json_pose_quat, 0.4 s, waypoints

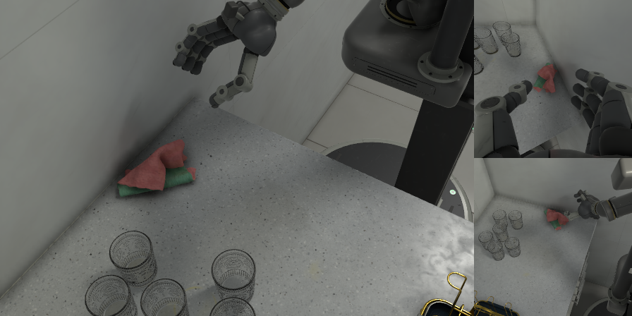R 310 464 1068, 40 69 -60, 91 -40 15, 79, tips 0 -53 176, 30 50 178, 0 50 178, -30 50 178. Camera -182 1032 1767, 37 -49 -79, -83 -55 -5
{"arm": {"position": [0.310, 0.464, 1.068], "rotation": [0.187, -0.730, -0.516, -0.407], "gripper": 0.079, "thumb": [0.000, -0.053, 0.176], "index": [0.030, 0.050, 0.178], "middle": [0.000, 0.050, 0.178], "ring": [-0.030, 0.050, 0.178]}}

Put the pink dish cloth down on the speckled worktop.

{"done": true}
